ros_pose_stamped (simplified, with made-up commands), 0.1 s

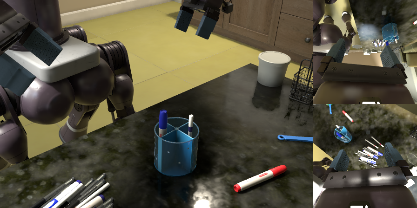R 525 -255 318, 61 44 -65, 60 -80 2, 94. L 429 239 228, -3 -48 -88, 94 -30 13, 94. Camera 984 -479 544, -59 62 -52, 72 69 1
right_pose: {position: {x: 0.5249, y: -0.2546, z: 0.3176}, orientation: {x: -0.862, y: -0.290, z: -0.398, w: 0.122}}
right_gripper: {position: 0.0940}
left_pose: {position: {x: 0.4287, y: 0.2387, z: 0.2277}, orientation: {x: 0.792, y: 0.557, z: -0.157, w: 0.194}}
left_gripper: {position: 0.0940}

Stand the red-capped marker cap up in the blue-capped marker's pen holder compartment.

right_pose: {position: {x: 0.5251, y: -0.2545, z: 0.3175}, orientation: {x: -0.862, y: -0.290, z: -0.398, w: 0.122}}
left_pose: {position: {x: 0.4751, y: 0.2308, z: 0.2237}, orientation: {x: 0.793, y: 0.557, z: -0.156, w: 0.194}}
left_gripper: {position: 0.0820}
